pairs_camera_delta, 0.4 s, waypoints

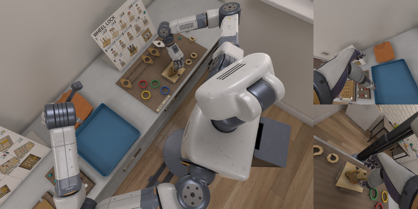R 120 -264 1068, -3 38 92, 71 66 -25, 55, tips 15 12 125, 21 82 126, 4 82 126, -13 82 122, -27 84 109. L -350 48 673, 3 33 94, 94 32 -15, 96, tips 15 12 123, 21 -106 124, 4 -106 125, -13 -107 122, -28 -104 102. Base. Camera 1880, -3 -33 -94

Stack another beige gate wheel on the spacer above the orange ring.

R: position x=+53 y=-37 z=+1 rotation rx=+2.2 ry=+17.2 rz=+40.9 grip=-6 thumb thumb_x=+0 thumb_y=+3 thumb_z=-1 index index_x=+0 index_y=-3 index_z=+0 middle middle_x=+0 middle_y=-2 middle_z=+0 ring ring_x=+0 ring_y=-1 ring_z=+0 little little_x=+0 little_y=+0 little_z=+0 | L: position x=+0 y=+0 z=+0
